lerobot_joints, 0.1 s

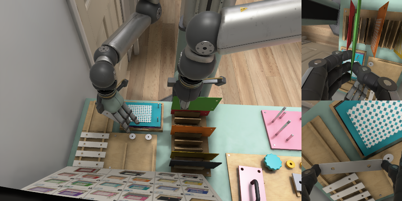R joints -7 -4 13 103 -30 -96 -58, 415 -260 65, 1 -1 -100, 26 97 0, 105, tips 0 -63 146, 23 89 140, 0 59 147, -23 78 145. L joints 87 11 -107 99 -69 12 11, 380 -21 230, -30 -9 -95, 93 22 -31, 0, tips 0 8 144, 23 -6 146, 0 -6 146, -23 -6 146. Torso joints 913. Base. Camera 792 0 783, -55 -17 -82, -26 96 -2
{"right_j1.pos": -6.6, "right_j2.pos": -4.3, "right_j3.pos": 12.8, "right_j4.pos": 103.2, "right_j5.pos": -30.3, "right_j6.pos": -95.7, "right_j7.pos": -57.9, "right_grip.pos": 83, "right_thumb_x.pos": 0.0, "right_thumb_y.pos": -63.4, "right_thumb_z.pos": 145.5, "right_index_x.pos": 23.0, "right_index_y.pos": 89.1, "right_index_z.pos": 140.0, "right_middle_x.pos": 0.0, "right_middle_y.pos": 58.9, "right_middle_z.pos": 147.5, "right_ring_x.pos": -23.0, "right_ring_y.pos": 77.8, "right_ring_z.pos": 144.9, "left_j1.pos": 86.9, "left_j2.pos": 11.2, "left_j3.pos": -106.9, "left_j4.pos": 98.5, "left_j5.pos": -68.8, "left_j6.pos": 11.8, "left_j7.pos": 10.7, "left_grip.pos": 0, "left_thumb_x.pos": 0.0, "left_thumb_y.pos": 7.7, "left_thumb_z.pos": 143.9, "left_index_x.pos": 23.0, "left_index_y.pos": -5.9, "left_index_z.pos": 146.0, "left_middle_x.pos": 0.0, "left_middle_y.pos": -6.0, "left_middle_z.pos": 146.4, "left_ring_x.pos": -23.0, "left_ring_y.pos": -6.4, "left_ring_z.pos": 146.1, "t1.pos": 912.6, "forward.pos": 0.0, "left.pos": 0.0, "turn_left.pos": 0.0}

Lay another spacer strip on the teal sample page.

{"right_j1.pos": -10.9, "right_j2.pos": -1.8, "right_j3.pos": 2.8, "right_j4.pos": 107.1, "right_j5.pos": -22.0, "right_j6.pos": -95.5, "right_j7.pos": -39.9, "right_grip.pos": 71, "right_thumb_x.pos": 0.0, "right_thumb_y.pos": -44.4, "right_thumb_z.pos": 147.5, "right_index_x.pos": 23.0, "right_index_y.pos": 88.8, "right_index_z.pos": 140.3, "right_middle_x.pos": 0.0, "right_middle_y.pos": 31.4, "right_middle_z.pos": 147.5, "right_ring_x.pos": -23.0, "right_ring_y.pos": 77.2, "right_ring_z.pos": 145.2, "left_j1.pos": 87.8, "left_j2.pos": 15.4, "left_j3.pos": -104.1, "left_j4.pos": 93.9, "left_j5.pos": -66.5, "left_j6.pos": 17.0, "left_j7.pos": 9.5, "left_grip.pos": 0, "left_thumb_x.pos": 0.0, "left_thumb_y.pos": -6.5, "left_thumb_z.pos": 136.5, "left_index_x.pos": 23.0, "left_index_y.pos": 1.7, "left_index_z.pos": 142.4, "left_middle_x.pos": 0.0, "left_middle_y.pos": 2.7, "left_middle_z.pos": 142.7, "left_ring_x.pos": -23.0, "left_ring_y.pos": 1.4, "left_ring_z.pos": 142.9, "t1.pos": 913.7, "forward.pos": -0.1, "left.pos": -0.1, "turn_left.pos": 0.0}
